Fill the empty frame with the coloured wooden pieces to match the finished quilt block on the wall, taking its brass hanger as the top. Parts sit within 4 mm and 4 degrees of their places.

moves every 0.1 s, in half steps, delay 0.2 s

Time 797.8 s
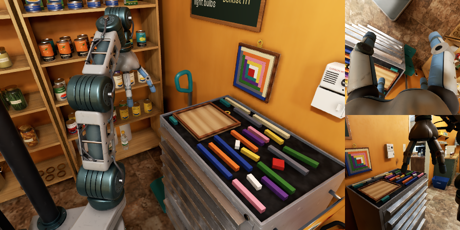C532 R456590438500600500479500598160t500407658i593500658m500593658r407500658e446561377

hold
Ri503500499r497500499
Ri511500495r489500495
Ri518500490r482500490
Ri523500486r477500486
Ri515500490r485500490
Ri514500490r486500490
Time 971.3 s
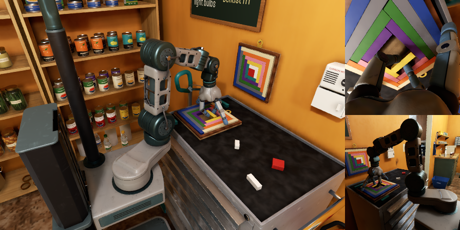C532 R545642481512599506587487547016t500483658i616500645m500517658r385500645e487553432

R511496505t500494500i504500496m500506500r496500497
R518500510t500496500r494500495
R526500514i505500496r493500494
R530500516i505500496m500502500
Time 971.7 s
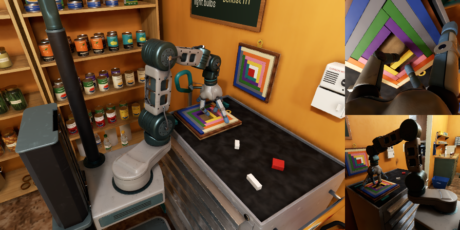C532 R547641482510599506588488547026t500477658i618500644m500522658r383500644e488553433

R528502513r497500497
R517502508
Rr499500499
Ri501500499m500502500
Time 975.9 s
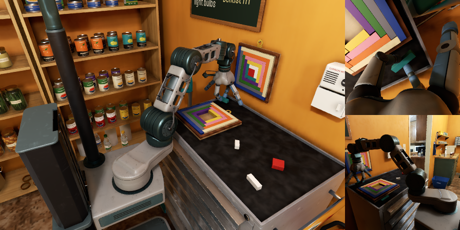C532 R563636508505600507565492575015t500483657i617500644m500517657r385500645e509562449

R448500436503412505500i499500500
R449500433503414505500
R446502430502414506500
R445504431502418506500
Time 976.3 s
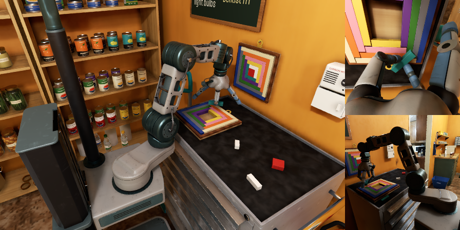C532 R552635494496599511507489599015t500483657i616500645m500517657r385500645e503556436

R453506443499440506500
R466506455498464504500
R480504477499482503500
hold
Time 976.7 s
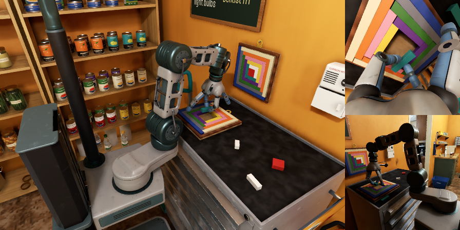C532 R541636481488599508458487590015t500483657i615500645m500517657r385500645e498554427

hold
R501502502498502501500
R500500500
R500500500501500497500
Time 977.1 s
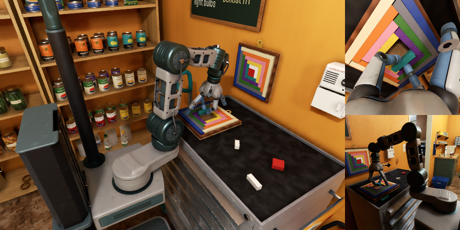C532 R539637479487599508453487588015t500483657i615500645m500517657r385500645e498554426

R500504500509502485500
R498508501514502474500
R499510498510502479500
R499510498
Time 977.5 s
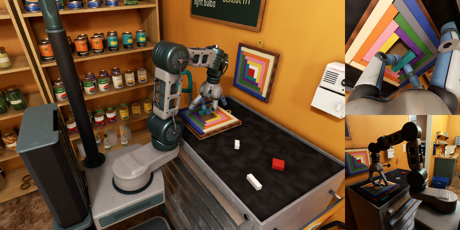C532 R539638479494599512454487588015t500483657i615500645m500517657r385500645e492553423

R499506498
R495502496
R496500498
R498502501
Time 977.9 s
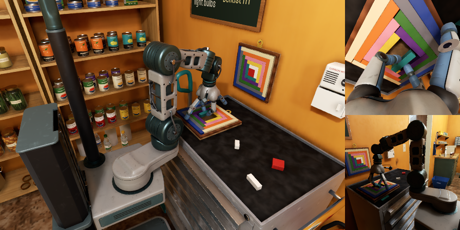C532 R539639479501599514453487588015t500483657i615500645m500517657r385500645e490553421

R501512502497500507500
R503520501495500511500
R506520501495500511500
R503514501497500507500
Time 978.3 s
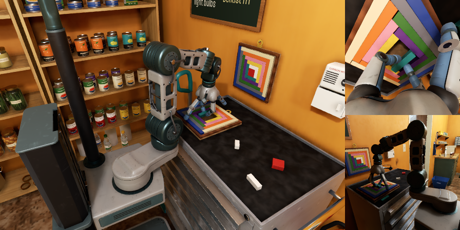C532 R539641479498599513453487588015t500483657i615500645m500517657r385500645e493553423

hold
hold
hold
R500498500t500501500m500499500
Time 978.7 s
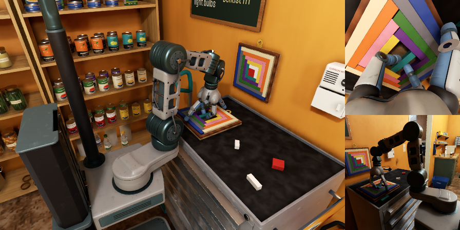C532 R539643479494599511454487588015t500483657i615500645m500517657r385500645e495553425

R500494500t500501500m500501500
R500488500t500498500m500502500
R500486500500498500500t500495500m500504500
R498488504t500495500m500504500
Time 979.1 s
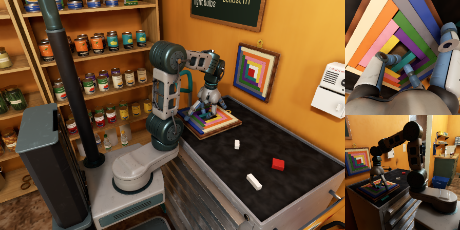C532 R539642479494599511454487588016t500483657i615500645m500518657r385500645e495553424

R495494511t500496500i503500498r497500498
R489498519i506500496m500502500r494500495
R484500527i507500494r494500495
R484502530t500499500i506500495m500501500r495500496
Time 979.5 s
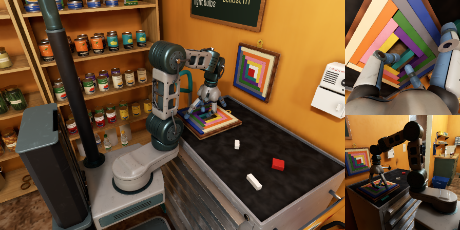C532 R538640481494599511453487587025t500478657i616500644m500522657r383500644e495553425

R486502526
R493500514
hold
hold
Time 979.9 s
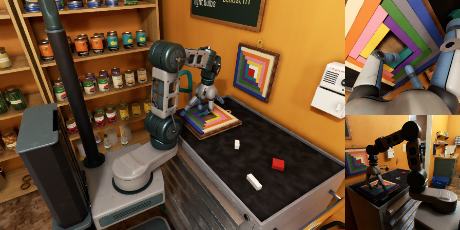C532 R535641486494599511453487587028t500476657i623500639m500523657r378500640e494553428

R504496492i501500499m500496500r499500499
R506492487500502500500t500505498i499500501m500492497
R500484486500508500500t500506498i497500503m500492497r501500501
R486480490499520498500t500506498m500492496r503500502
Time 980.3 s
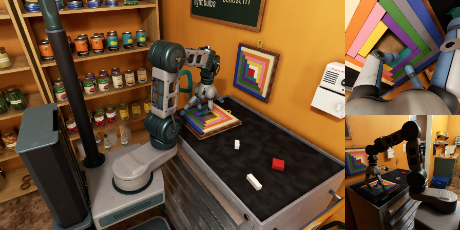C532 R536640485494599511453487588026t500476657i623500638m500521657r377500639e494553427

R467482490496542498500t500501500i501500499m500498500r499500499
R451486487494562499500t500507497i498500502m500487494r502500501
R442490485493572500500t500500501i502500498m500501501r498500498
R441494484493576500500t500507497i497500503m500491495r504500503
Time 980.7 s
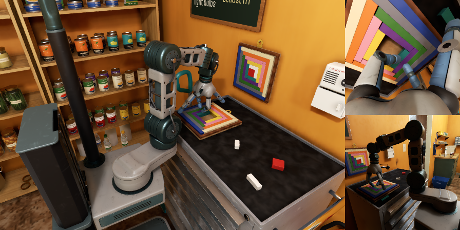C532 R531636483497599511474489596013t500482655i622500640m500514654r378500640e486553423

R438498483494578502500t500497502i502500498m500506503r498500498
R438500483494580502500t500496503i503500498m500509505r498500498e440506489
R438502483492580503500
R436504483493578504500
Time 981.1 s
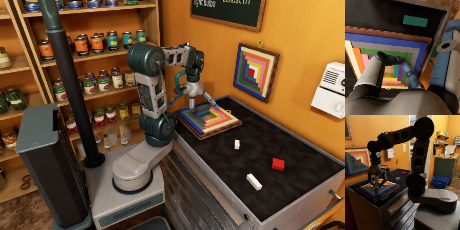C532 R519635479502600507530493595006t500485655i622500640m500510653r379500640e473554419

R434510479494576506500m500503501
R434518479496570505500
R446524483497550502500
R462522489497528502500
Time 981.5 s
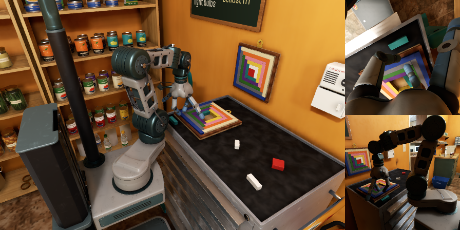C532 R505637475501600501577498563018t500481658i624500638m500519658r377500638e462555417

R481514493499512503500
hold
hold
hold
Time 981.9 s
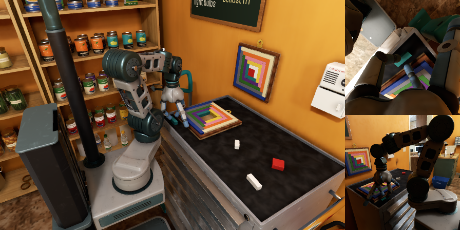C532 R498641473500600500588500547019t500481658i624500638m500519657r377500638e459556415

hold
R500508500
R500518500
R500522500
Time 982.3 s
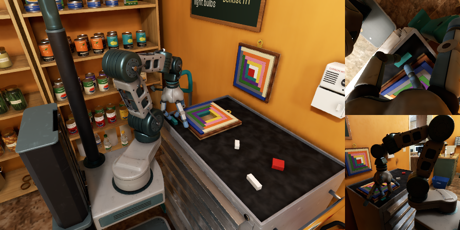C532 R498641473500600500588500548019t500481658i624500638m500519657r377500638e459556416

R500518500
R499512498
hold
hold
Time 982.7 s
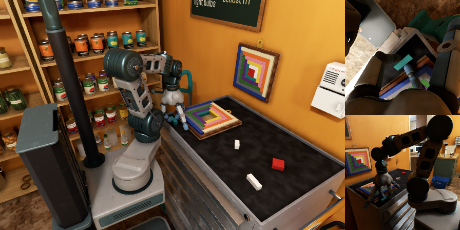C532 R498645473500600500588500548019t500481658i624500638m500519658r377500638e460556417

hold
R503498501t500502499m500498499
Rt500503499i498500502m500496499r501500501
R503500501t500502499i500500499m500498499r499500500
Rt500502499i498500501m500497499r501500501
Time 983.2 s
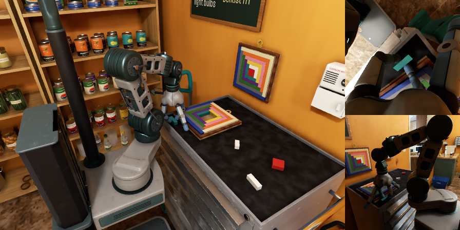C532 R498645473500600500588500548017t500482657i624500639m500518657r377500638e460555417

Ri498500502r503500503
Ri496500503r506500506
R500496500i494500505
R500478500r505500504
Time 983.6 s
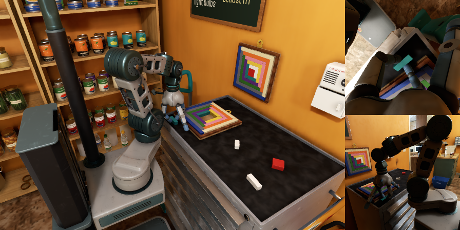C532 R498645473500600500588500548015t500483657i621500641m500517657r379500641e460555417

R504460499i496500503r501500500
R524456501498500504500
R554462502496500505500r502500501
R594476505496500508500
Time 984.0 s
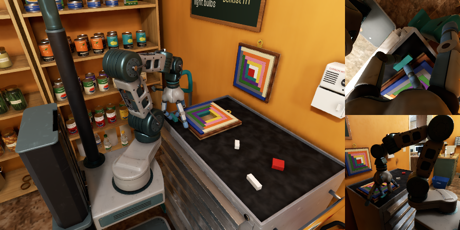C532 R500638473499600500588501548015t500483657i616500645m500517657r383500644e460556416

R624490507495500511500
R639500507493500512500
R633506506495500511500
R602510502497500507500
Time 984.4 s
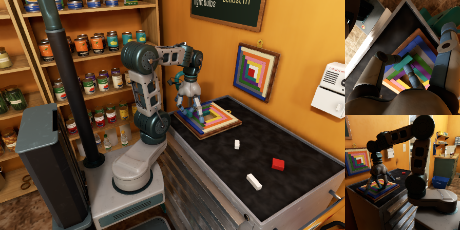C532 R524635474492600496588509547015t500483657i615500645m500517657r385500645e479553428

R568510501
R531506503499500498500
R508502502
hold
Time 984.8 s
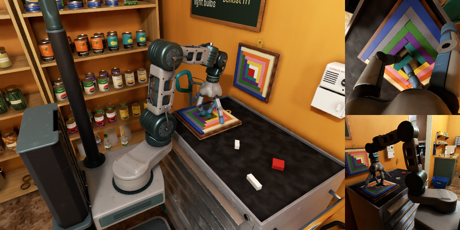C532 R540637475488599494587513547015t500483657i615500645m500517657r385500645e493554435

hold
R498508501
R498514501
R498518501
